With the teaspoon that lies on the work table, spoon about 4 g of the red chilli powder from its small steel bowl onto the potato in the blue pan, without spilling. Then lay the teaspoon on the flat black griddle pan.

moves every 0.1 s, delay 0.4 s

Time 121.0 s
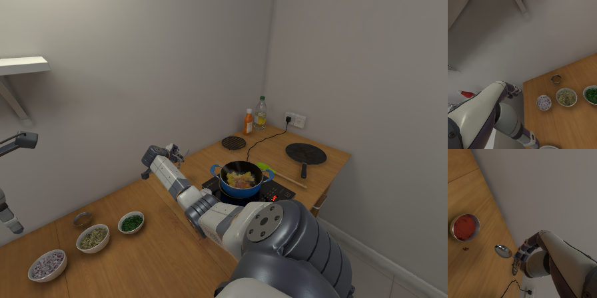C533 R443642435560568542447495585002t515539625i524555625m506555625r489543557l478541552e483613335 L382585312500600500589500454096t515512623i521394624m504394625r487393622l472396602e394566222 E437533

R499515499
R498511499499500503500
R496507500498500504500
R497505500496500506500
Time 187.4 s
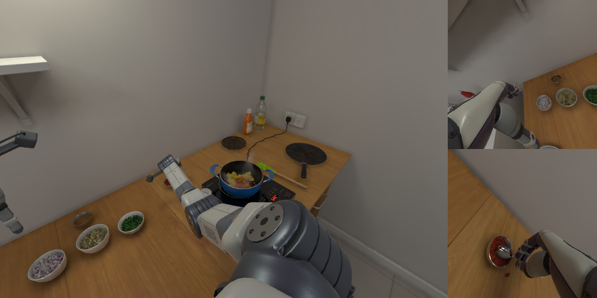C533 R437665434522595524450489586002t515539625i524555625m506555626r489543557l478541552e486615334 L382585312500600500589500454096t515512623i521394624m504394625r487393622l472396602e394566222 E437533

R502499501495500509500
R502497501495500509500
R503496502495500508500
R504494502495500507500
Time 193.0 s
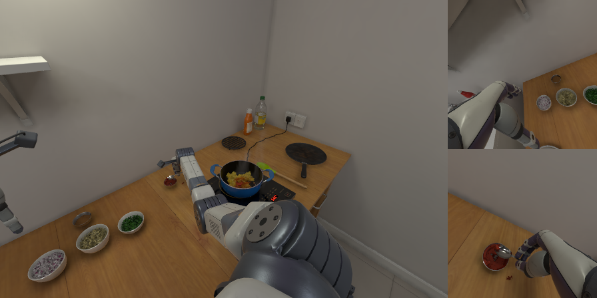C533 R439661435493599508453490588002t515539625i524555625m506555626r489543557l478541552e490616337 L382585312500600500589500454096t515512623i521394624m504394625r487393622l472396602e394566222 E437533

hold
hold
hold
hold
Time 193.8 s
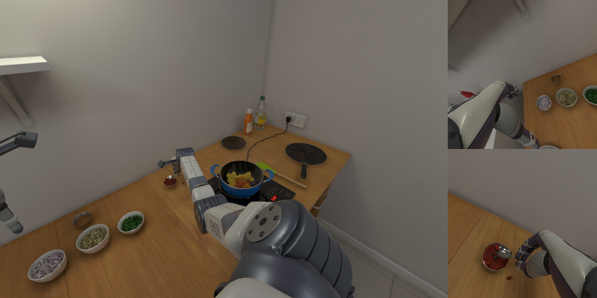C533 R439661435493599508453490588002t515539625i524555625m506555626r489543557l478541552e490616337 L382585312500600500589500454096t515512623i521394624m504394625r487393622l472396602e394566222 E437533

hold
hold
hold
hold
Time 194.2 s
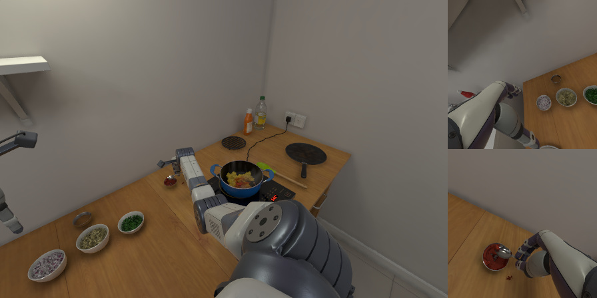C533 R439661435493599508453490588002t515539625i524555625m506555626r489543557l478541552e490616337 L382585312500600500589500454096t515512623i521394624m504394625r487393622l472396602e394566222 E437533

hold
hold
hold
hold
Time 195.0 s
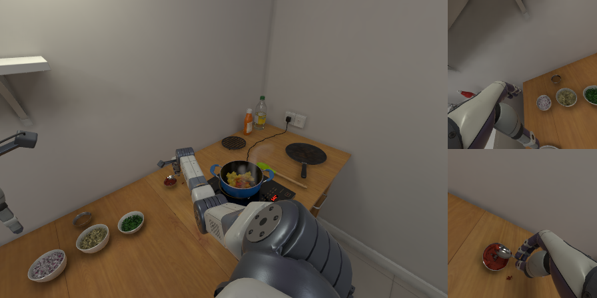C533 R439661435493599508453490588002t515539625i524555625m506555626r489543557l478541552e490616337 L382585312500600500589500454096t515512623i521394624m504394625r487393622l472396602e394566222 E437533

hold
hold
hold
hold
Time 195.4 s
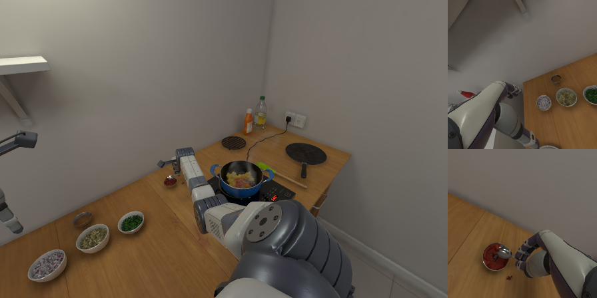C533 R439661435493599508453490588002t515539625i524555625m506555626r489543557l478541552e490616337 L382585312500600500589500454096t515512623i521394624m504394625r487393622l472396602e394566222 E437533

hold
hold
hold
hold
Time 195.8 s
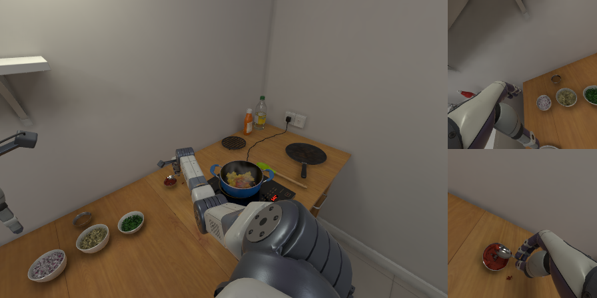C533 R439661435493599508453490588002t515539625i524555625m506555626r489543557l478541552e490616337 L382585312500600500589500454096t515512623i521394624m504394625r487393622l472396602e394566222 E437533

hold
hold
hold
hold
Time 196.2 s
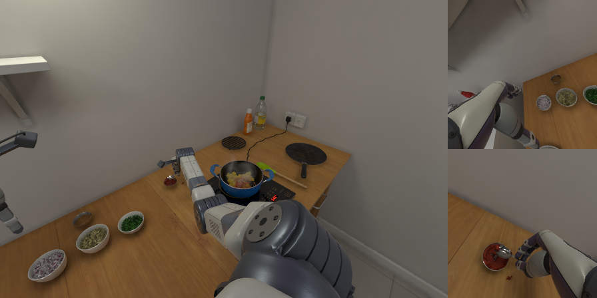C533 R439661435493599508453490588002t515539625i524555625m506555626r489543557l478541552e490616337 L382585312500600500589500454096t515512623i521394624m504394625r487393622l472396602e394566222 E437533

hold
hold
hold
hold
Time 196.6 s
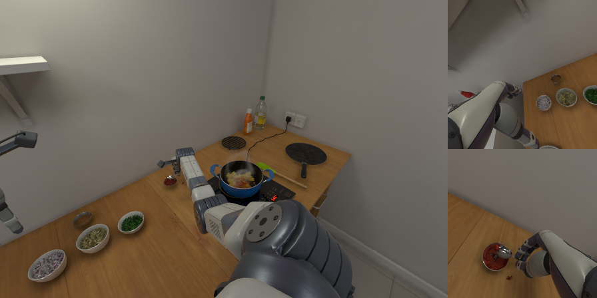C533 R439661435493599508453490588002t515539625i524555625m506555626r489543557l478541552e490616337 L382585312500600500589500454096t515512623i521394624m504394625r487393622l472396602e394566222 E437533

hold
hold
hold
hold
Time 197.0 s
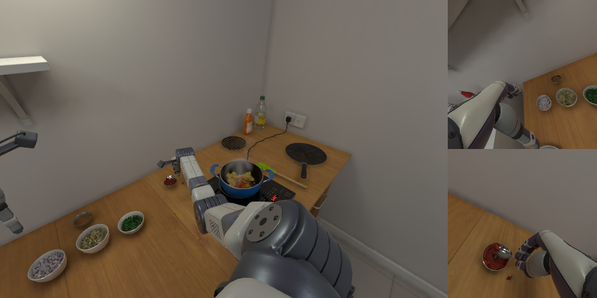C533 R439661435493599508453490588002t515539625i524555625m506555626r489543557l478541552e490616337 L382585312500600500589500454096t515512623i521394624m504394625r487393622l472396602e394566222 E437533

hold
hold
R500496500504500493500
R500492501508500487500
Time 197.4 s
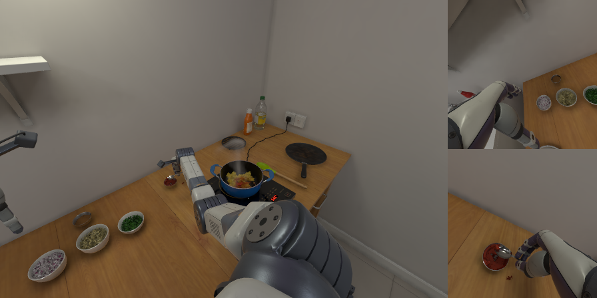C533 R439661435493599508453490588002t515539625i524555625m506555626r489543557l478541552e490616337 L382585312500600500589500454096t515512623i521394624m504394625r487393622l472396602e394566222 E437533

R498491501509500484500
R498491501509500483500
R497492500510500482500
R497492500510500483500
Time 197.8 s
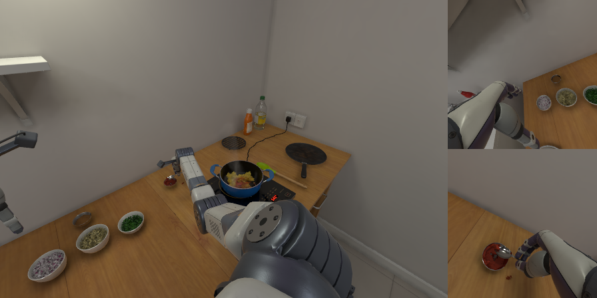C533 R439660435499599512452490587002t515539625i524555625m506555626r489543557l478541552e490616336 L382585312500600500589500454096t515512623i521394624m504394625r487393622l472396602e394566222 E437533

R496494500510500483500
R497495500510500483500
R496497499510500483500
R495499499509500484500
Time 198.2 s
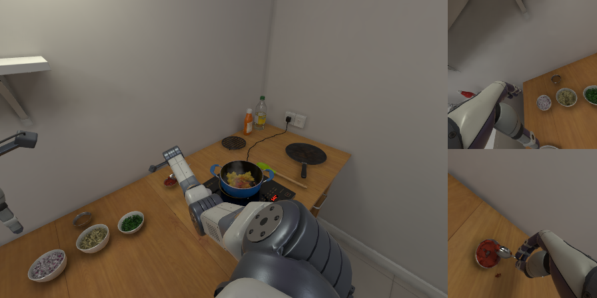C533 R439656436524594525450490586002t515539625i524555625m506555626r489543557l478541552e486615335 L382585312500600500589500454096t515512623i521394624m504394625r487393622l472396602e394566222 E437533

R496506499507500487500
R497512499505500491500
R498515500
R497512500500500501500
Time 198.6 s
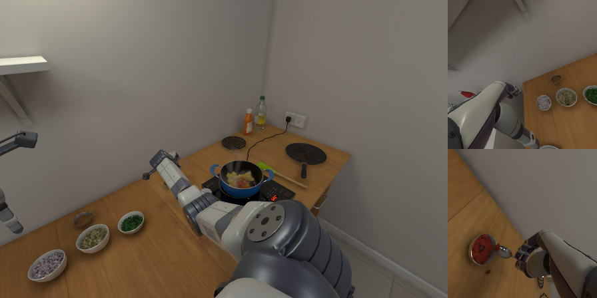C533 R439653436545581537448490585002t515539625i524555625m506555626r489543557l478541552e482613335 L382585312500600500589500454096t515512623i521394624m504394625r487393622l472396602e394566222 E437533

R497509501498500504500
R497507501497500505500
R497505502495500508500
R498505501494500510500
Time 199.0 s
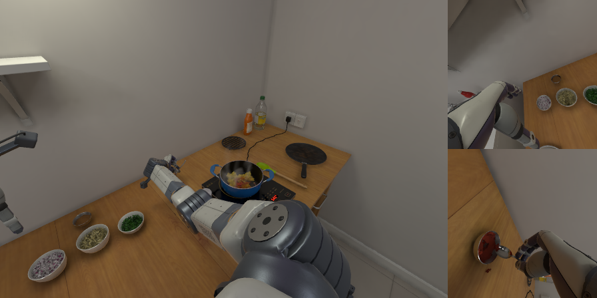C533 R438658436553573542447491584002t515539625i524555625m506555626r489543557l478541552e480610335 L382585312500600500589500454096t515512623i521394624m504394625r487393622l472396602e395566222 E437533

R500506501493500513500
R501507501492500515500
R502506500492500515500
R502506498492500513500
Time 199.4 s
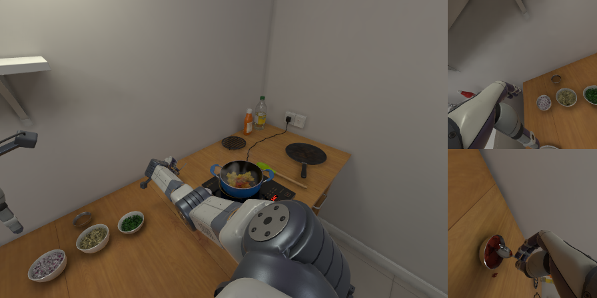C533 R436661437546580537448491585002t515539625i524555625m506555626r489543557l478541552e480609336 L382585312500600500589500454096t515512623i521394624m504394625r487393622l472396602e394566222 E437533

R501505497494499510500
R501503497496499508500
R500502497497500506500
R500502497497501506500
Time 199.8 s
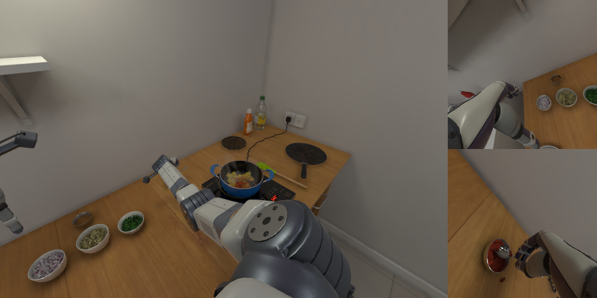C533 R436664436529592528450490586002t515539625i524555625m506555626r489543557l478541552e484612336 L382585312500600500589500454096t515512623i521394624m504394625r487393622l472396602e394566222 E437533

R500501497496500506500
R501501497495500507500
R501500499495500508500
R502500500495500509500
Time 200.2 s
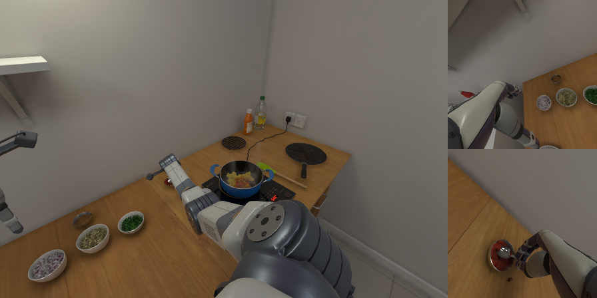C533 R436665435518596522450489586002t515539625i524555625m506555626r489543557l478541552e486614335 L382585312500600500589500454096t515512623i521394624m504394625r487393622l472396602e394566222 E437533

R504498502495500509500
R505497502495500509500
R505494503496500508500
R505492502497500506500
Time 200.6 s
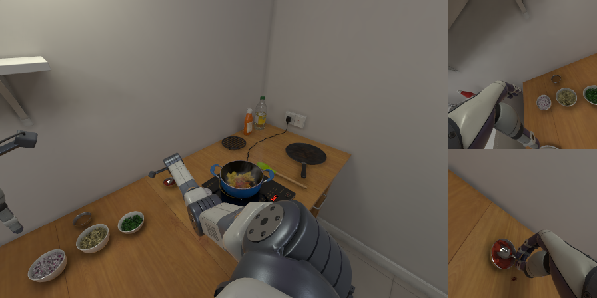C533 R435666434508598516452490587002t515539625i524555625m506555626r489543557l478541552e487615335 L382585312500600500589500454096t515512623i521394624m504394625r487393622l472396602e394566222 E437533

R506489502498500504500
R506489501498500502500
R504492501
hold
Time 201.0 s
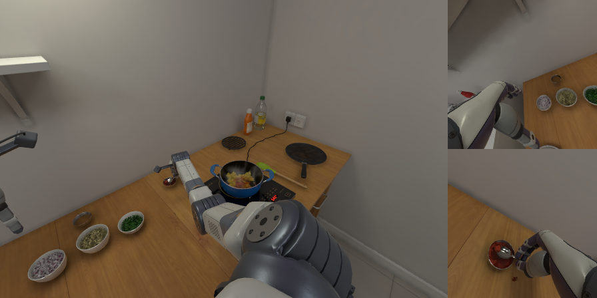C533 R437664434496599510453489588002t515539625i524555625m506555626r489543557l478541552e490616336 L382585312500600500589500454096t515512623i521394624m504394625r487393622l472396602e394566222 E437533

hold
hold
hold
hold
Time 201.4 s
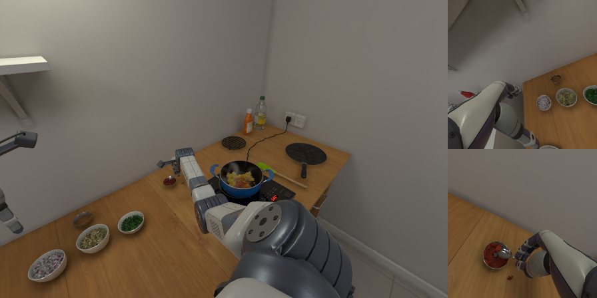C533 R439661435493599508453490588002t515539625i524555625m506555626r489543557l478541552e491616337 L382585312500600500589500454096t515512623i521394624m504394625r487393622l472396602e394566222 E437533

hold
hold
hold
hold
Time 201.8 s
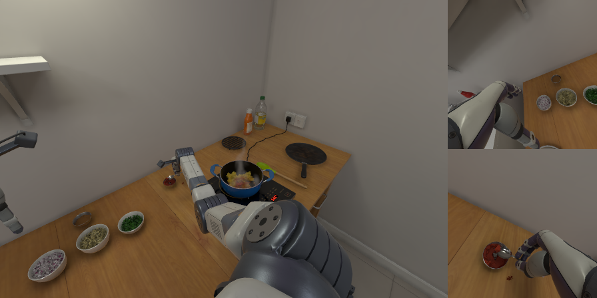C533 R439661435493599508453490588002t515539625i524555625m506555626r489543557l478541552e491616337 L382585312500600500589500454096t515512623i521394624m504394625r487393622l472396602e394566222 E437533

hold
hold
hold
hold
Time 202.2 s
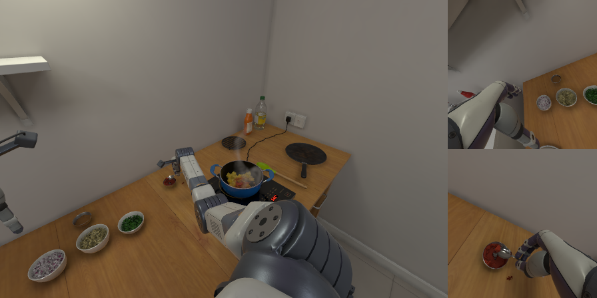C533 R439661435493599508453490588002t515539625i524555625m506555626r489543557l478541552e491616337 L382585312500600500589500454096t515512623i521394624m504394625r487393622l472396602e394566222 E437533

hold
hold
hold
hold
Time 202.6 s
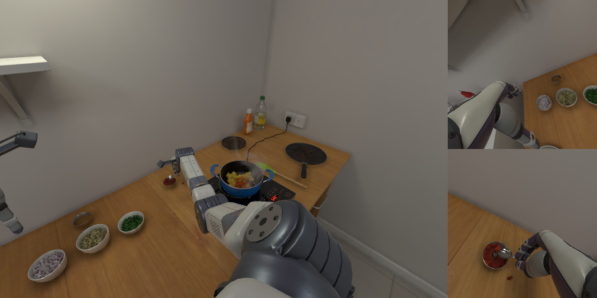C533 R439661435493599508453490588002t515539625i524555625m506555626r489543557l478541552e491616337 L382585312500600500589500454096t515512623i521394624m504394625r487393622l472396602e394566222 E437533

hold
hold
hold
hold
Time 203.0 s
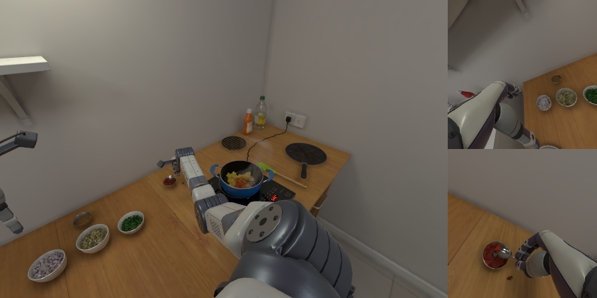C533 R439661435493599508453490588002t515539625i524555625m506555626r489543557l478541552e491616337 L382585312500600500589500454096t515512623i521394624m504394625r487393622l472396602e394566222 E437533

hold
hold
hold
hold
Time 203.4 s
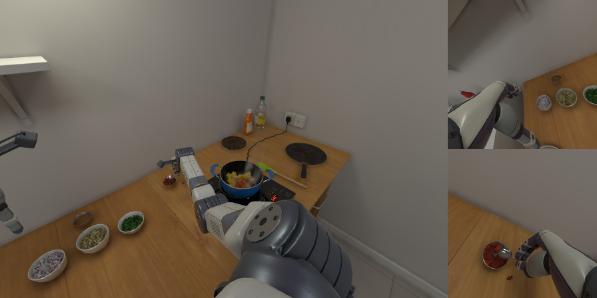C533 R439661435493599508453490588002t515539625i524555625m506555626r489543557l478541552e491616337 L382585312500600500589500454096t515512623i521394624m504394625r487393622l472396602e394566222 E437533

hold
hold
hold
hold
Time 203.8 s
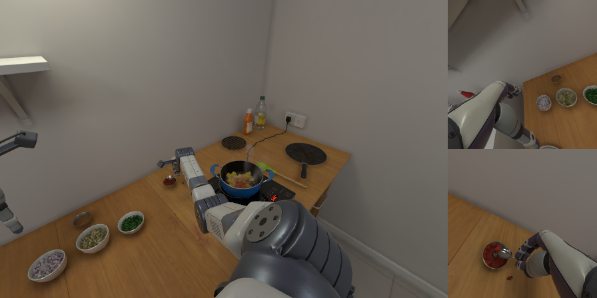C533 R439661435493599508453490588002t515539625i524555625m506555626r489543557l478541552e491616337 L382585312500600500589500454096t515512623i521394624m504394625r487393622l472396602e394566222 E437533

hold
hold
hold
hold
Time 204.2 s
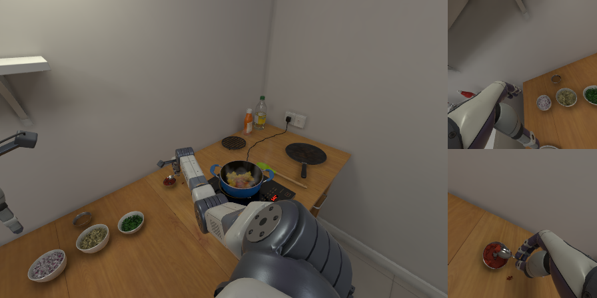C533 R439661435493599508453490588002t515539625i524555625m506555626r489543557l478541552e491616337 L382585312500600500589500454096t515512623i521394624m504394625r487393622l472396602e394566222 E437533

hold
hold
hold
hold
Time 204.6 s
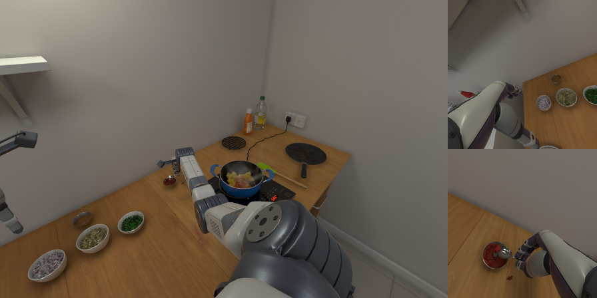C533 R439661435493599508453490588002t515539625i524555625m506555626r489543557l478541552e491616337 L382585312500600500589500454096t515512623i521394624m504394625r487393622l472396602e394566222 E437533

hold
hold
hold
hold
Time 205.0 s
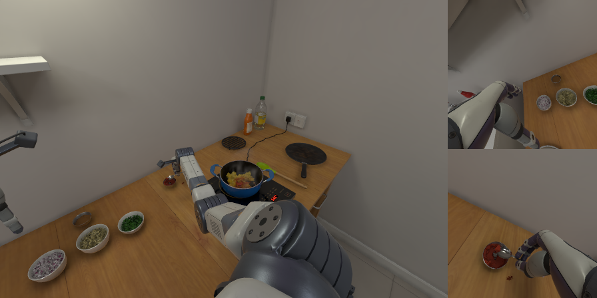C533 R439661435493599508453490588002t515539625i524555625m506555626r489543557l478541552e491616337 L382585312500600500589500454096t515512623i521394624m504394625r487393622l472396602e394566222 E437533

hold
hold
hold
hold
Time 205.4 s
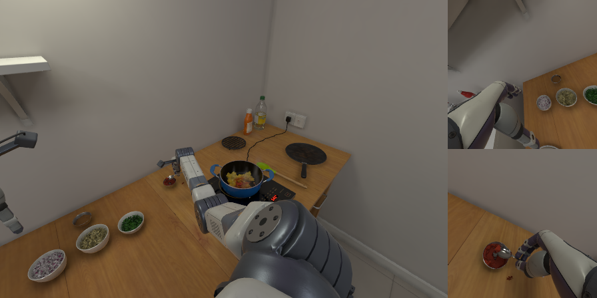C533 R439661435493599508453490588002t515539625i524555625m506555626r489543557l478541552e491616337 L382585312500600500589500454096t515512623i521394624m504394625r487393622l472396602e394566222 E437533

hold
hold
hold
hold
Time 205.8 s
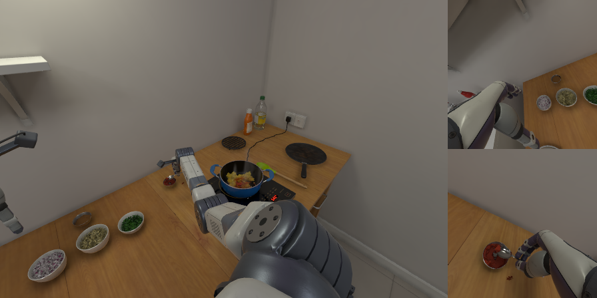C533 R439661435493599508453490588002t515539625i524555625m506555626r489543557l478541552e491616337 L382585312500600500589500454096t515512623i521394624m504394625r487393622l472396602e394566222 E437533

hold
hold
hold
hold
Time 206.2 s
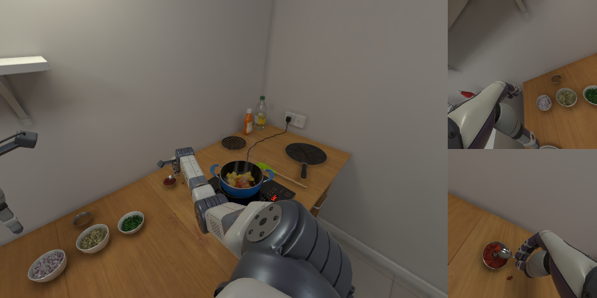C533 R439661435493599508453490588002t515539625i524555625m506555626r489543557l478541552e491616337 L382585312500600500589500454096t515512623i521394624m504394625r487393622l472396602e394566222 E437533

hold
hold
hold
hold
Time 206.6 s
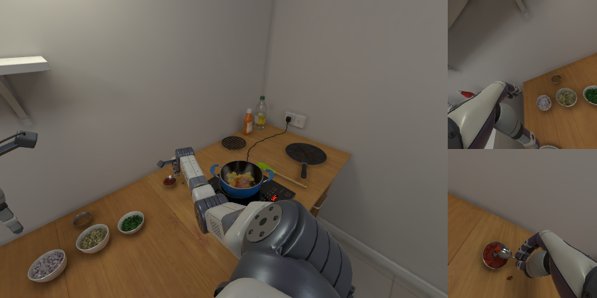C533 R439661435493599508453490588002t515539625i524555625m506555626r489543557l478541552e491616337 L382585312500600500589500454096t515512623i521394624m504394625r487393622l472396602e394566222 E437533

hold
hold
hold
hold
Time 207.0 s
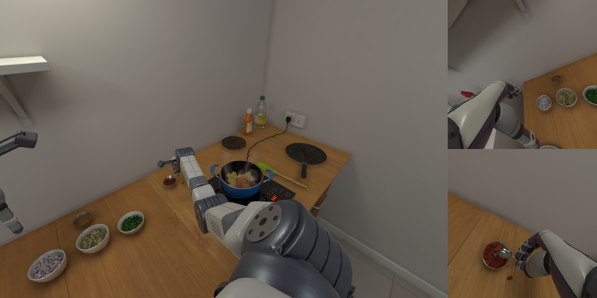C533 R439661435493599508453490588002t515539625i524555625m506555626r489543557l478541552e491616337 L382585312500600500589500454096t515512623i521394624m504394625r487393622l472396602e394566222 E437533

hold
hold
hold
hold
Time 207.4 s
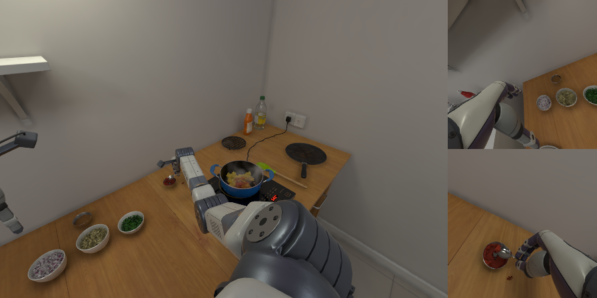C533 R439661435493599508453490588002t515539625i524555625m506555626r489543557l478541552e491616337 L382585312500600500589500454096t515512623i521394624m504394625r487393622l472396602e394566222 E437533

hold
hold
hold
hold
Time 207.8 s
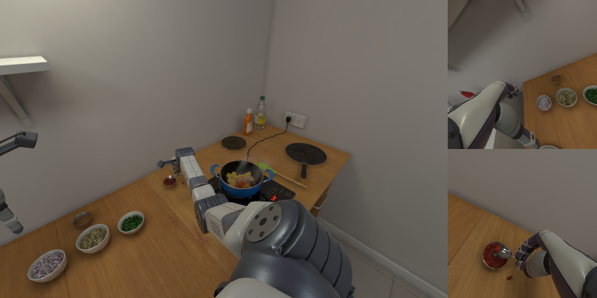C533 R439661435493599508453490588002t515539625i524555625m506555626r489543557l478541552e491616337 L382585312500600500589500454096t515512623i521394624m504394625r487393622l472396602e394566222 E437533

hold
hold
R500500500501500499500
R500497499504500494500
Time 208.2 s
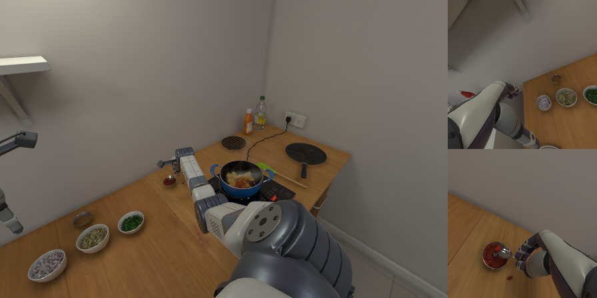C533 R439661435493599508453490588002t515539625i524555625m506555626r489543557l478541552e491616337 L382585312500600500589500454096t515512623i521394624m504394625r487393622l472396602e394566222 E437533

R500493498507500488500
R500491498509500484500
R500491498510500483500
R499492498509500483500
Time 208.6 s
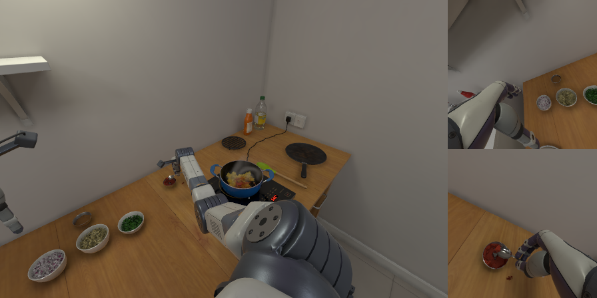C533 R439660435495599509453490588002t515539625i524555625m506555626r489543557l478541552e491616336 L382585312500600500589500454096t515512623i521394624m504394625r487393622l472396602e394566222 E437533

R498493498509500483500
R498493497510500483500
R498495496510500484500
R497496496509500484500
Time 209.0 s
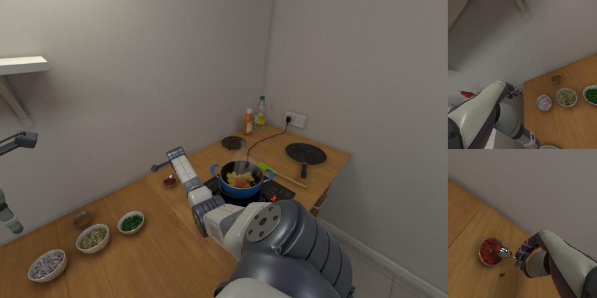C533 R440657434517596521451490586002t515539625i524555625m506555626r489543557l478541552e489617335 L382585312500600500589500454096t515512623i521394624m504394625r487393622l472396602e394566222 E437533

R497499496509500484500
R497505497508500487500
R497510498506500490500
R498513498
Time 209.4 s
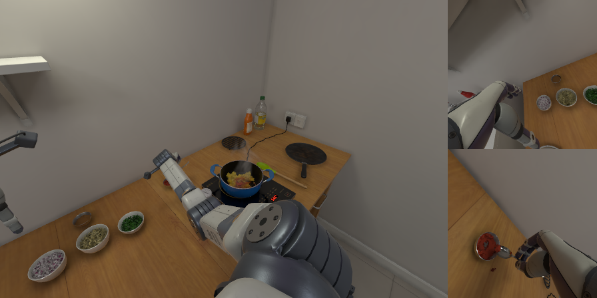C533 R440654434539586534448490585002t515539625i524555625m506555626r489543557l478541552e486617333 L382585312500600500589500454096t515512623i521394624m504394625r487393622l472396602e394566222 E437533

R499513498500500499500
R500511497498500502500
R499507496497500504500
R499505496497500507500
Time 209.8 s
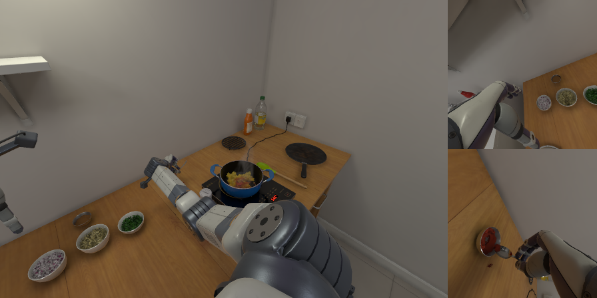C533 R439656433553574542447491584002t515539625i524555625m506555626r489543557l478541552e483616333 L382585312500600500589500454096t515512623i521394624m504394625r487393622l472396602e394566222 E437533

R500505497496500509500
R501506498494500511500
R502506500492500513500
R502507501491500515500
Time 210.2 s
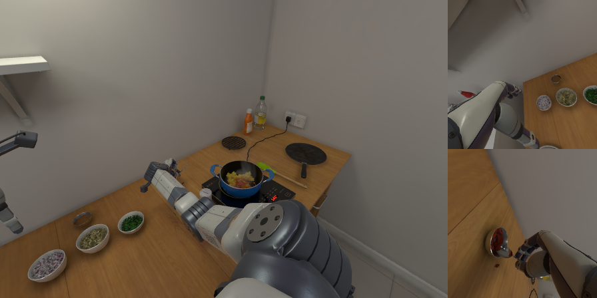C533 R439660431550577540447491584002t515539625i524555625m506555626r489543557l478541552e484617332 L382585312500600500589500454096t515512623i521394624m504394625r487393622l472396602e394566222 E437533

R501506502491500515500
R500506502493500513500
R499504502494500510500
R498504502495500508500
